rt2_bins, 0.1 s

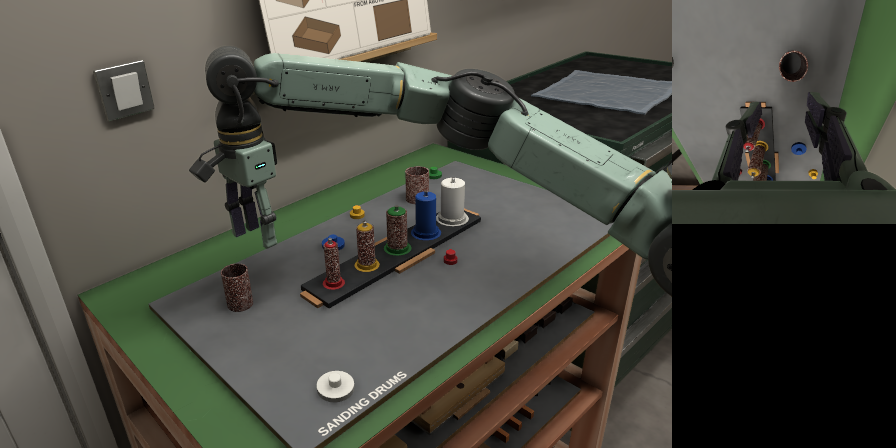R 752 335 141, -1 0 -100, 100 0 -1, 57. Base. Camera 43 733 579, 69 -54 -48, -65 -76 -7

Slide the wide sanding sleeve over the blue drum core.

0 131 136 121 128 128 128 133 128 128 128
